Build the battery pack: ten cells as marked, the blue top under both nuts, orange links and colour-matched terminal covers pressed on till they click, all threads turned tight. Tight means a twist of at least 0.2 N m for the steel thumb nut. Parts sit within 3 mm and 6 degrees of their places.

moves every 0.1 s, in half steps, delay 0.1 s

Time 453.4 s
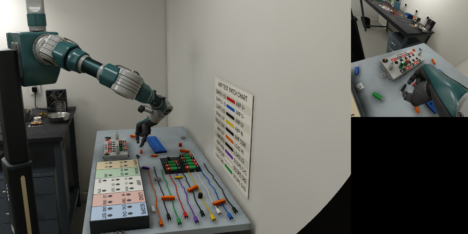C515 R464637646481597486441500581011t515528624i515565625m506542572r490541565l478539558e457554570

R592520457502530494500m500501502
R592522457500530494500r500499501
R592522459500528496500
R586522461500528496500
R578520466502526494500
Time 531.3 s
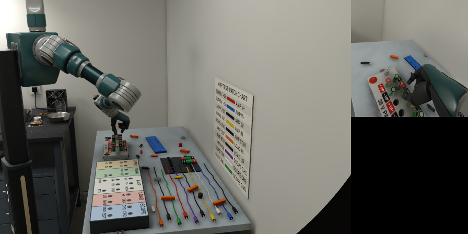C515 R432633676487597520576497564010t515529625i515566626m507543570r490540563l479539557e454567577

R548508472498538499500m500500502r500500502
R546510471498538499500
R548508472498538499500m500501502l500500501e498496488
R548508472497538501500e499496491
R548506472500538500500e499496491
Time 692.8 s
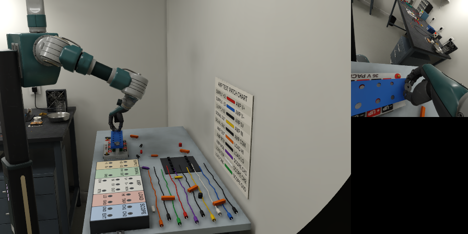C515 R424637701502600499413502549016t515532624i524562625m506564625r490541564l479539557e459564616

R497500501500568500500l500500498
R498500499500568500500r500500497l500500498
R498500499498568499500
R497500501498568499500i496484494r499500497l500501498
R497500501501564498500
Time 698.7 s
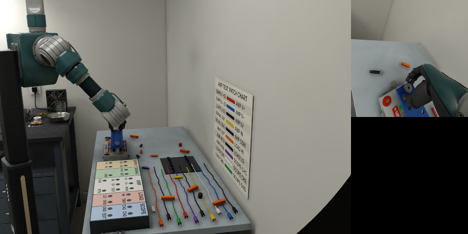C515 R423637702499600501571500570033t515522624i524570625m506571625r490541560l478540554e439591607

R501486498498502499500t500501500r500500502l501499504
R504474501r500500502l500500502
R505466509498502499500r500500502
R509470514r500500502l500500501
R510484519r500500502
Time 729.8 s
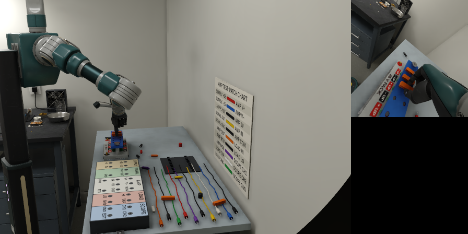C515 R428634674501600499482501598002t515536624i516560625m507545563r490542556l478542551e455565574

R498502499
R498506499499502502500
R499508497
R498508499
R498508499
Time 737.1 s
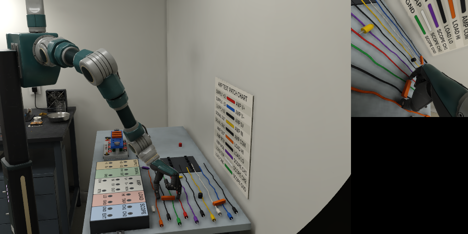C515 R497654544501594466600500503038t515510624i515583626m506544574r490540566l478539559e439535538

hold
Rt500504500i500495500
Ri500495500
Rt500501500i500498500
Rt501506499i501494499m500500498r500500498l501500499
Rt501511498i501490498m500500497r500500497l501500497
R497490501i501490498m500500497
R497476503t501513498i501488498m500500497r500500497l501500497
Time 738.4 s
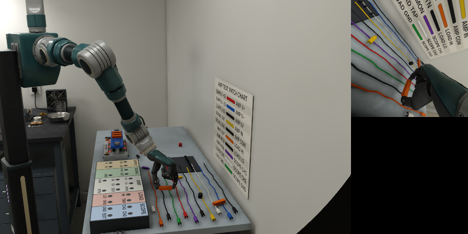C515 R493645551502594466600500504029t515516624i515576625m506544568r490540561l479540554e438527537

R445478595
R445482595500496500500m500500497r500501498l500501498
R443484596
R443484596500496500500
R444484594m500501499r499501499l500501499
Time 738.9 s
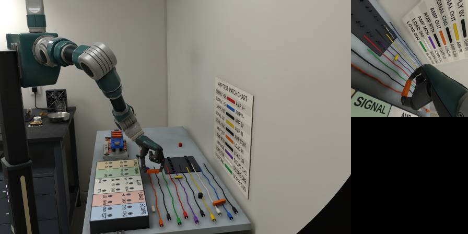C515 R480640576503594466600499506029t515516624i515576625m506544564r490541557l479540552e439531538

R444482594499498502500e515548521
R443482596499498502500e521552530
R445482596500496500500t500512498r500502499
R444484594500496500500
R444484594500496500500
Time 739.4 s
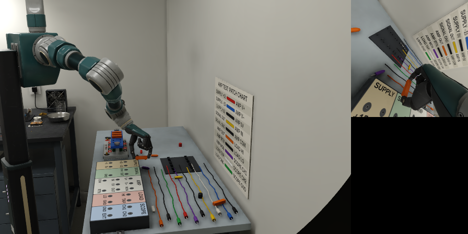C515 R466635601503594466600500509029t515516624i515576625m506545563r490542556l478541551e444545545

R444484594
R444482594500496500500
R444482594e513572581
R444484592500498500500
R447486586500498500500
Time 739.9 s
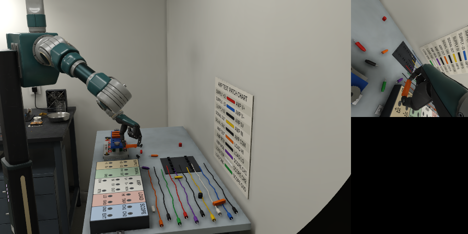C515 R452631626504594466599500512029t515516624i515576625m506545563r490543556l478541551e448565562

R449488579500496500500e527524601
R461490562e557466611
R473490547e558444603
R476492538e541450587
R475492537499498502500e527462579
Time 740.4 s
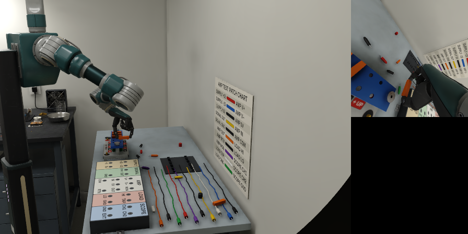C515 R442628645506594467599499514029t515516624i515576625m506545563r490543556l478541551e457568589

R466492553e517468597
R453496576500498500500e505474624
R451508582498498499500e493478626
R458522567e487480604
R474532539500498500500e488484568
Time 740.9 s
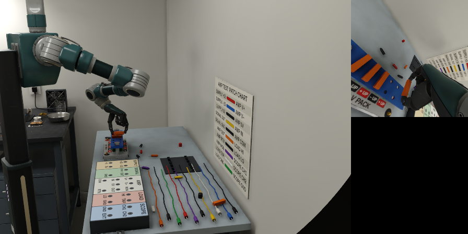C515 R433627661506594466599499516029t515516624i515576625m506545563r490543556l478541551e460560617

R488534515e495484541
R496524500e499488519
hold
hold
R497500501
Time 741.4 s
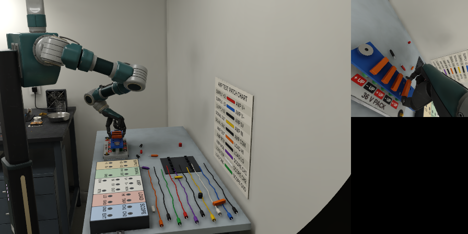C515 R430634666506594466599499517029t515516624i515576625m506545563r490543556l478541551e459557628

R497502501502500501500
R496506500504500501500
R496506499504500501500
R496506499
R498508499502500501500
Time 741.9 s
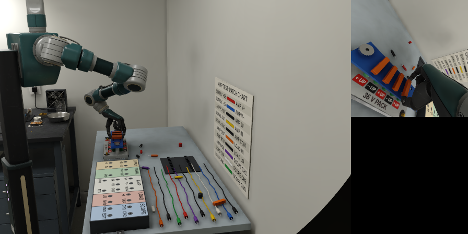C515 R430635666505595468599500517029t515516624i515576625m506545563r490543556l478541551e459558627

R497508501
R498506499
hold
hold
Rt502509499i501491499
Rt500503500i500497500
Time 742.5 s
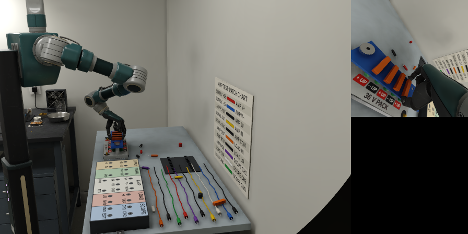C515 R430637666505595469599500517029t515516624i515576625m506545563r490543556l478541551e459559627

Rt500499500i500501500
Rt500499500i500501500
R497500501500498500500t500498500i500502500
Rt500498500i500502500
Rt500494500i500505500m500500502r500499501l500499501
Ri500505500m500499506r500499502l501497503
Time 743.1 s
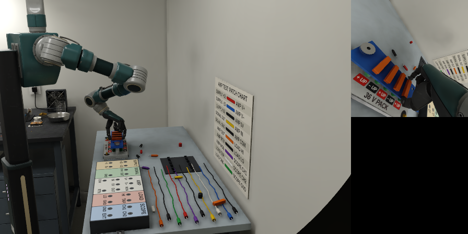C515 R430637666505595469598500518034t515513624i515580625m506545563r490543556l478541551e459558627

Ri500504500r500498506l501498505
R496496500m500500506r500499504
R496488500m500500506r500499506
R498478499500502500500r500499505l500501503
R505466493m500500503r500498503e511476494
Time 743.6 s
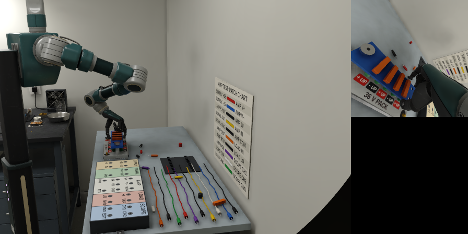C515 R429635666505595469598500518041t515508624i515584625m506544572r490541563l479539556e459558627

R510462487r500500502l500500503e517458494
R514472482r500500501e516460491
R514488482e513470490
R507498488e507484492
hold
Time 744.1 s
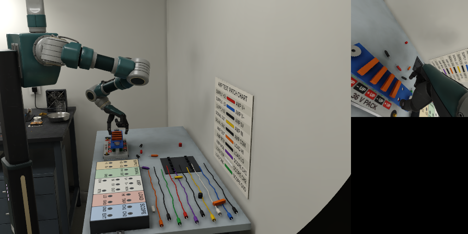C515 R433629662505595469599500517041t515508624i515584625m506544574r490540566l478539559e462550625

hold
hold
R513498484501506498500t500505500i500494500
R532498463503510497500t500511500i500489500
R552498439506516496500t500512500i500488500
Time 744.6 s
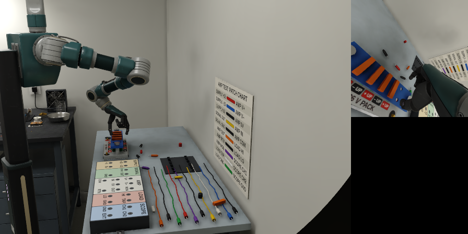C515 R435629660505595469599500514037t515511624i515581625m506544574r490540566l478539559e463550623

R564496424508520497500t500510500i500488500e523472399
R569496418510522497500t500509500i500495500e518464389
R569496418510522495500t500508500i500495500e509466385
R569496418509522495500t501504499i501493499e499470383
R571496418509524495500t502522493i504473491m500500498r500500498l501500498
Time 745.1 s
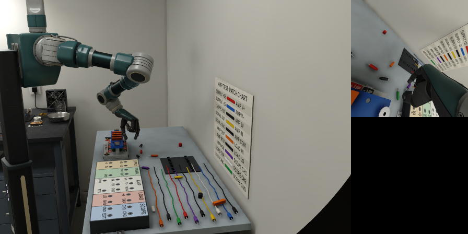C515 R452629640503597476600496496015t515526624i515568625m506544574r490540566l478539559e467543597

R571496418509524495500t500501500i500498500m500500501r499500500l501500500e476482375
R571496418509522495500t502516495i502488495m500500499r500500499l500500499
R570496416509522495500t499491503i498513504m500500501r500500501l500500501
R571494418509522495500l500500501e454484394
R571494418509522495500
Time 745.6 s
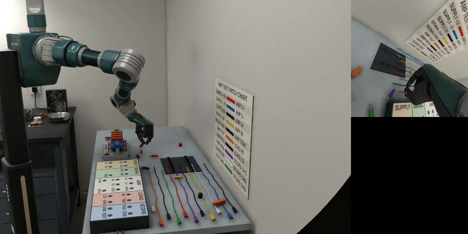C515 R471628618502599484597494475000t516536622i516558623m506544574r490540565l479539559e460537567

R571496418509522495500i499504501
R571496418509522495500
R571496418509522495500
R571496418509522495500
R569496418509522495500
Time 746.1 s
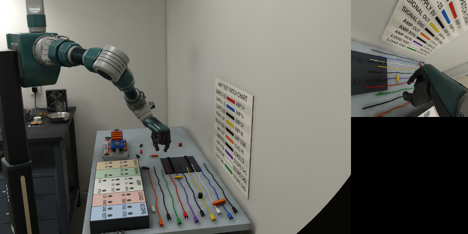C515 R490627596503600491589493456011t515528624i515565625m506544574r490540566l479539559e448533547

R569494418509522495500
R571494418509524495500
R571496418509524495500
R570496416509522495500
R570496416509522495500
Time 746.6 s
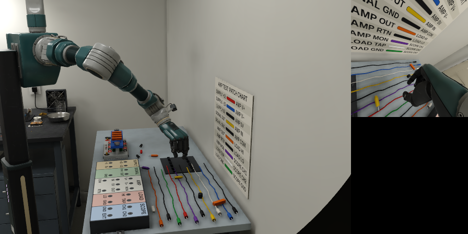C515 R509626574506600498578494438011t515528624i515565625m506544574r490540566l479539559e442530540

R569494418509522493500
R570494420509522493500
R569496418509522495500
R569496418509522495500
R568496419509522495500e534510535
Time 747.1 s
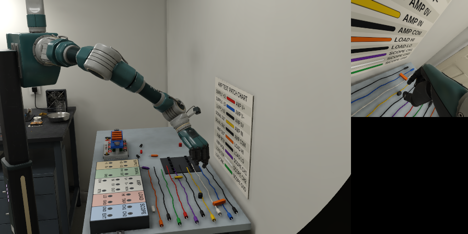C515 R528626551511599505564497423011t515528624i515565625m506544574r490540566l479539559e442531541

R561500427506520496500e537512543
R551502443506516496500e536518544
R533506461503512497500
R516510476501508496500
R502508490
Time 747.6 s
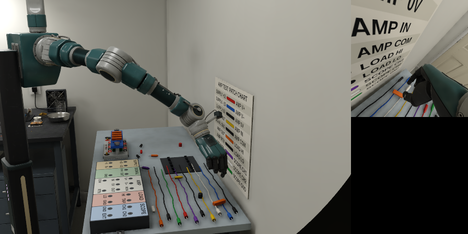C515 R542627536514599509552500414011t515528624i515565625m506544574r490540566l479539559e450534549

hold
hold
hold
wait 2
R493496502
hold
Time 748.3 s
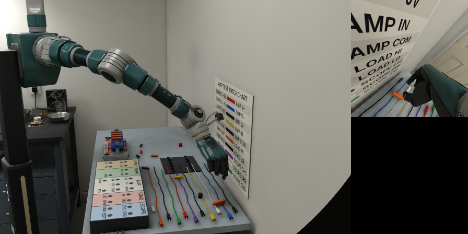C515 R543628535515598509551500414011t515528624i515565625m506544574r490540566l479539559e451535551

R493496502
hold
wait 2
R495506502e505512509
R495522502e505528509
R495538502e507542509
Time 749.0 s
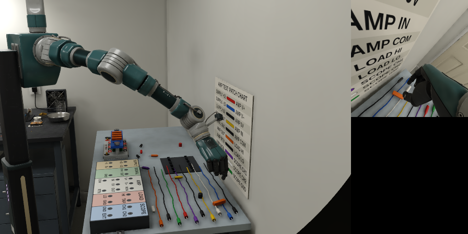C515 R542629535515598509551500414011t515528624i515565625m506544574r490540566l479539559e451535551

R496550500e506552511
R496548500e505552509
R494544500e504552506
R495536502e502546505
R493532502e504540506
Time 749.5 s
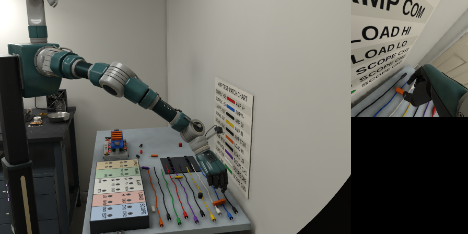C515 R542642535515598509551500414011t515528624i515565625m506544574r490540566l479539559e451547552

R495528502e504538506
R497524503e503536503
R496516500e501530498
hold
hold
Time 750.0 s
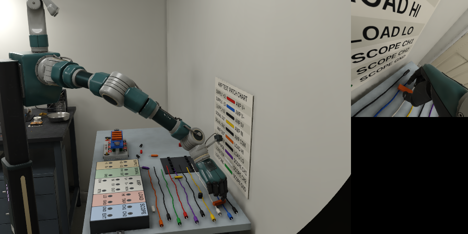C515 R542649535515598509551500414011t515528624i515565625m506544574r490540566l479539559e451555551

hold
hold
R495500502
R495504502
R494510500
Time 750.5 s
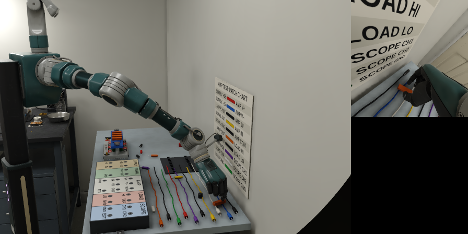C515 R542649535515598509551500414011t515528624i515565625m506544574r490540566l479539559e451555551

R494516500
R494520500
R495516502
R495510502
R495504502
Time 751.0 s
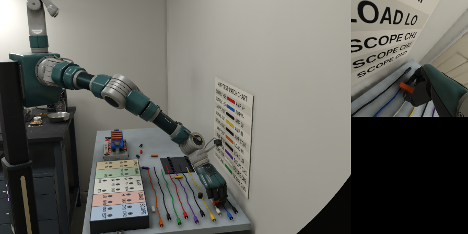C515 R542653535515598509551500414011t515528624i515565625m506544574r490540566l479539559e452558553

hold
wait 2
Rt500505500i500495500
hold
Rt500505500i501494500
Rt500504500i501494500
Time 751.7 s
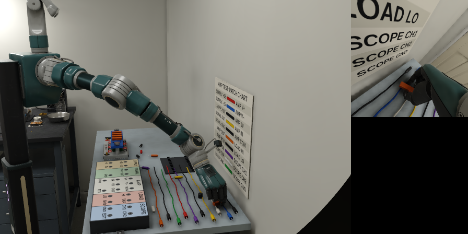C515 R542654535515598509551500414006t515532624i515561626m506544574r490540566l479539559e453558554

Rt500499500i500496500
Rt500504498i500496498
Rt501509497i501492497m500500497r500500498l500500498
Rt502513496i502490496r500500497l501500497
R495488502m500500497r500500497
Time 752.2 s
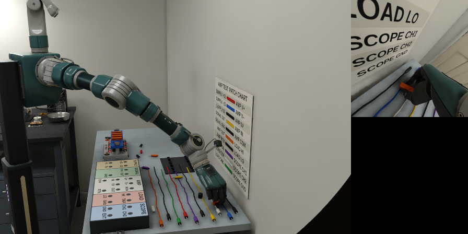C515 R542654535515598509551500414003t515533624i516558625m506544573r490540566l479539559e453558554

R493472502500498500500t501511497m500500497r500500497l501501497
R486460509500492500500m500500497r500500497
R474456522500482500500m500500497r500500497l500500498
R461462538500472500500m500500497r500500497l500500498
R449472548502466501500
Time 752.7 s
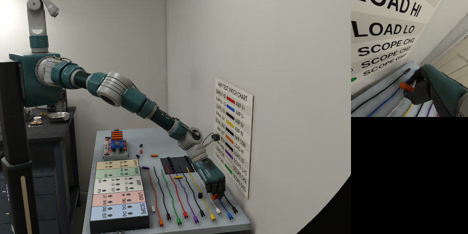C515 R540648537515598510556500417002t515534624i516558625m507544568r490540561l479540555e448554547

R443480557503462499500m500500497r500501497l500501498
R442486561501460498500
R442488561500460500500m500500497l500501498
R442490559502462501500
R442490559502462501500m500501498r500501499l500501499
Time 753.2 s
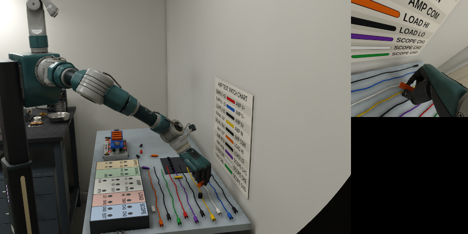C515 R527643552511598514580499441002t515534624i516558625m507544564r490541557l478541552e435550535

R442492559500460500500
R442490559500460500500
R442490559500462500500r499502499
R442490559502462501500
R442492559502462501500
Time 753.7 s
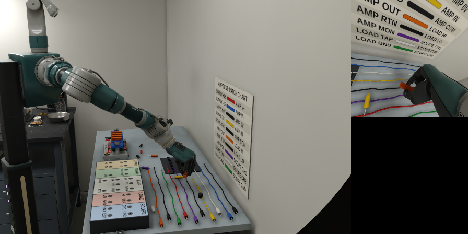C515 R512640567506599516596499472003t515534624i516558625m507545563r490542556l478542551e426547529

R442492559500460500500
R442490559500460500500
R443490562500462500500
R443490562502462501500e494498498
R442492559501462503500
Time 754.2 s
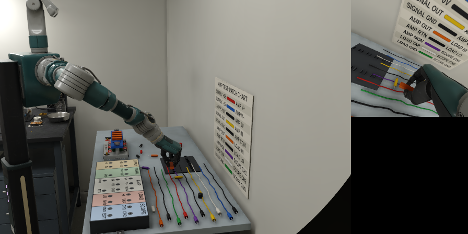C515 R498638583500599517600499507003t515534624i516558625m507545563r490543556l478542551e422545526

R442492559500462500500
R443492562500460500500
R443492562500460500500
R443490562500462500500
R442490559500462500500
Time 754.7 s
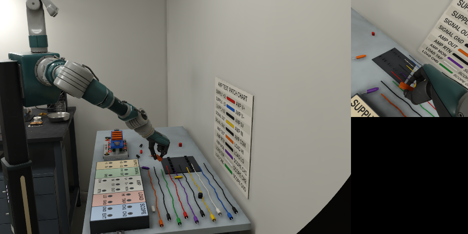C515 R484636599494599515591499541003t515534624i516558625m507545563r490543556l478542551e422543527

R442492561502462501500t502511497
R442492561502462501500
R442492561499460502500
R442492561499460502500
R442492561500462500500
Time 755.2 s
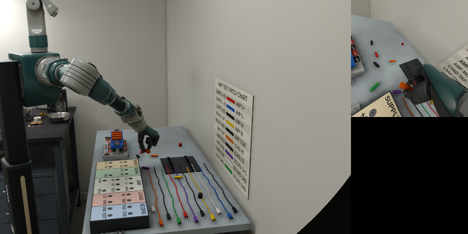C515 R469634614489599512571500570003t516534624i516558625m507545563r490543556l478542551e427542529

R442490561500462500500
R442492561500462500500
R442492561500460500500
R442492561500460500500
R442490561500462500500
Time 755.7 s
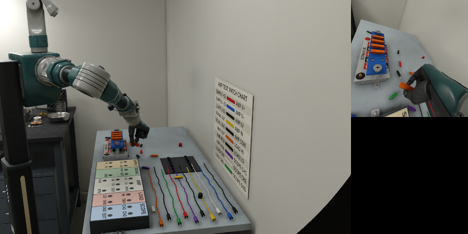C515 R455632630485599507542500591003t516534624i516558625m507545563r490543556l478542551e435546535

R442490561500462500500
R442490561500462500500
R442492561500462500500e545530550
R442494559502462501500
R446500554502464501500
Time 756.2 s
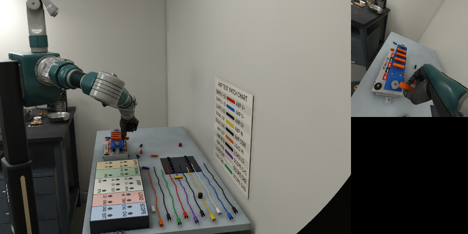C515 R441630646484599501508501600003t516534624i516558625m507545563r490543556l478542551e446555545

R453510544499468502500
R466516532500476500500
R480524518500486500500
R491522505
R496512500
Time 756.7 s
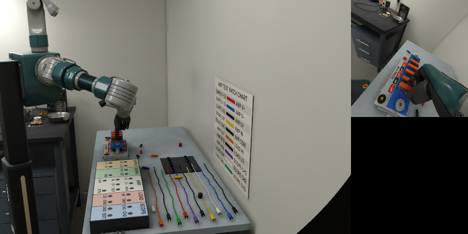C515 R431633657484599497483501599003t516534624i516558625m507545563r490543556l478542551e454562557

hold
hold
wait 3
R500500500
hold
hold
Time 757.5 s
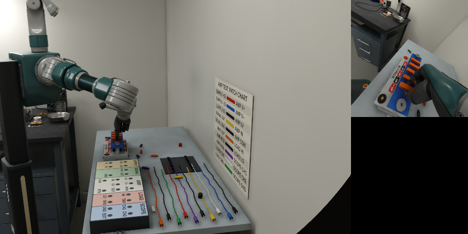C515 R432634657484599497483500599003t516534624i516558625m507545563r490543556l478542551e454562558

hold
R497502501
R497506503500502500500
R497508503
R497506501500502500500
R497506501
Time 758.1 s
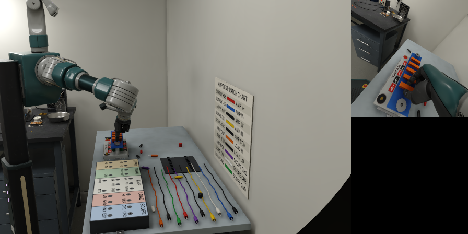C515 R432636657483599497484500599003t516534624i516558625m507545563r490543556l478542551e455563558

R497506501
R496506500
R496504500
hold
hold
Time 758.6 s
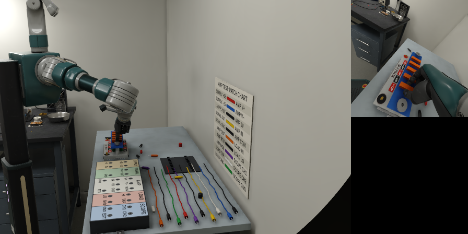C515 R432637657483599497484500599003t516534624i516558625m507545563r490543556l478542551e455563558

Rt502508498i501492497
Rt500503499i500497499
Rt500499500i500501500
Rt500499500i500501500
Rt500498500i500502500
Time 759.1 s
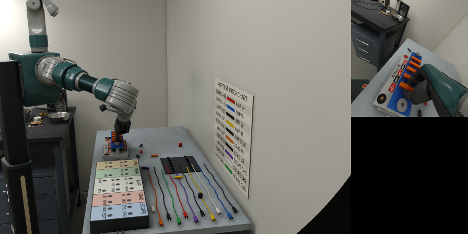C515 R432637657483599497484500599004t516533624i516560626m507545563r490543556l478542551e455563558

Rt500498500i500502500
Rt500497500i500503500
Rt500497500
R497498501
R497490501t500498500i499502500
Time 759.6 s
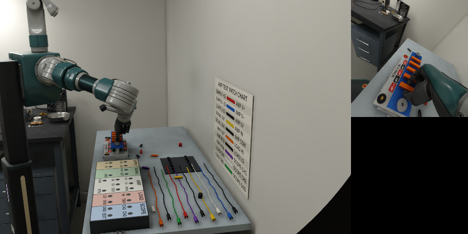C515 R432637657483599497484500599009t516530624i516562625m507545563r490543556l478542551e455563558

R499478497499504497500t501500500m500500501r500499501l500500501
R507472488499508497500t500501500m500500502r500498504l500498504
R520472476497514497500m500499507l500499503
R533482459496520494500t499500500m500499504r500499506l500499504
R545492447495524491500m500499507r500499505l500500503
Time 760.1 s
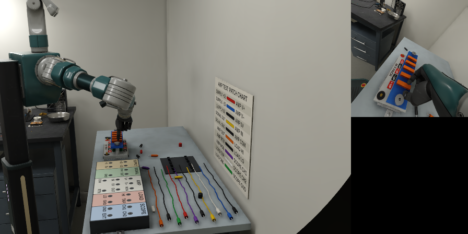C515 R435632653485599497492502600009t516530624i515564625m507544567r490541559l478541554e453560554

R555500436495528491500i500499500m499500505r500500504l500500503
R563506428495530491500m499500505r500500502
R567510423493532491500r500500502l501500501
R567512423493534491500m500500502l501500501
R566512425493534491500
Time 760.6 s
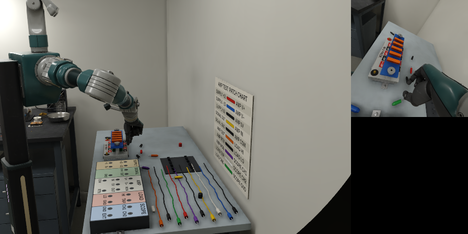C515 R451633634491599495519507598009t515530624i515564625m506544573r490540565l478541557e442551540

R566514425493532491500r500500501l500499501
R566512425491532490500
R567512423491532490500e470484477
R567512423493532491500l501500501e471488480
R568512426494534489500
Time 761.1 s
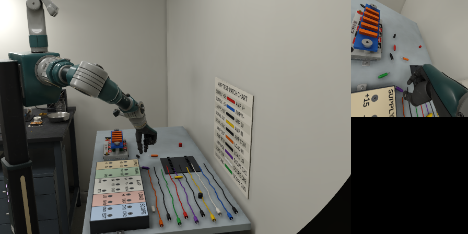C515 R469636614497599490548510587009t515530624i515564625m506544574r490540566l478540559e432544533

R566512425493534491500l501499501
R566512425493532491500
R568512426493532491500
R568512426491532490500
R567512423491532490500
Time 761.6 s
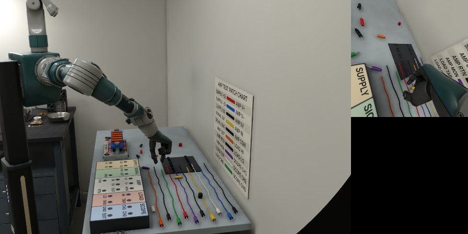C515 R488639593501599485572510568009t515530624i515564625m506544574r490540566l479539560e428542530

R567514423491532490500
R569512424494534489500
R568512426494534489500
R568512426493532491500
R568512426491532490500
